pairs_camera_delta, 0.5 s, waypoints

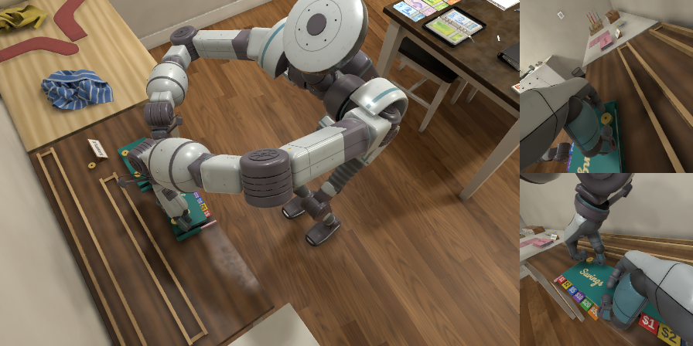R -285 42 1401, 51 75 43, -58 67 -46, 6, tips 27 40 132, 27 77 134, 9 54 91. L -270 155 1321, -1 56 83, -71 -58 39, 18, tips 24 -31 133, 25 -85 135, 8 -54 92. Camera 1218, 1 -55 -83

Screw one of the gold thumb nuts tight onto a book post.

R: position x=+0 y=+4 z=+5 rotation rx=+0.2 ry=+0.0 rz=-0.1 grip=+1 thumb thumb_x=-3 thumb_y=-1 thumb_z=+1 index index_x=+0 index_y=+1 index_z=+1 middle middle_x=+0 middle_y=+0 middle_z=+0 | L: position x=+0 y=+4 z=+1 rotation rx=+0.0 ry=-0.2 rz=-0.4 grip=-5 thumb thumb_x=+0 thumb_y=+0 thumb_z=+0 index index_x=+1 index_y=+9 index_z=+0 middle middle_x=+0 middle_y=+0 middle_z=+0
